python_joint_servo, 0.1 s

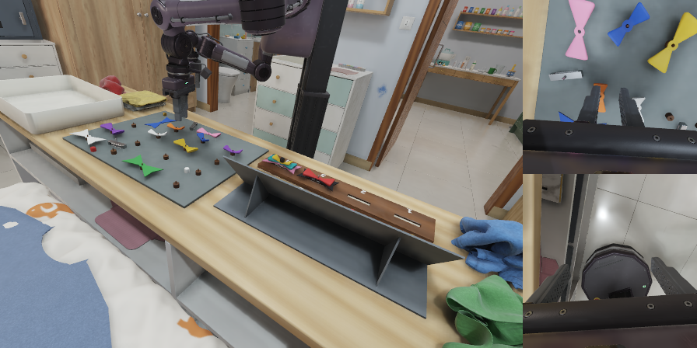R joints 5 0 -19 107 5 -112 30, 442 -110 835, 0 0 -100, -26 -96 0, 110. L joints 57 73 -69 113 -83 -13 109, 387 333 858, 0 0 -100, 31 95 0, 25. Torso joints 728. Base. Camera 184 1130 1157, -9 -84 -53, -99 3 12
right.servo_j([0.086, 0.003, -0.330, 1.868, 0.082, -1.948, 0.518])
right.gripper.move(0.110)
left.servo_j([0.991, 1.279, -1.201, 1.974, -1.456, -0.219, 1.911])
left.gripper.move(0.025)
torso.move(0.728)
base.move(0.000, 0.000, 0.000)

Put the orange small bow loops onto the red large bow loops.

right.servo_j([0.085, 0.003, -0.331, 1.870, 0.083, -1.949, 0.519])
left.servo_j([1.126, 1.189, -1.331, 1.919, -1.459, -0.211, 1.963])
